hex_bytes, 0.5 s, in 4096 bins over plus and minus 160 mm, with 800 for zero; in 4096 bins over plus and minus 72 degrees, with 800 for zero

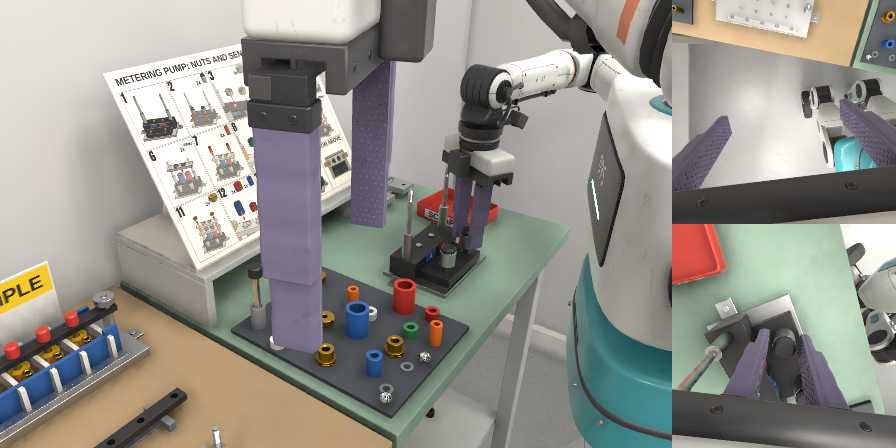R 229 490 882, 0 100 0, 40 0 -92, 34. L 2 184 303, 0 100 0, 31 0 95, 128. Base. Camera 549, 0 47 88, 100 0 0

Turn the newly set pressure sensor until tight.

8008008008007FF945FF2800800800800800800000800800800
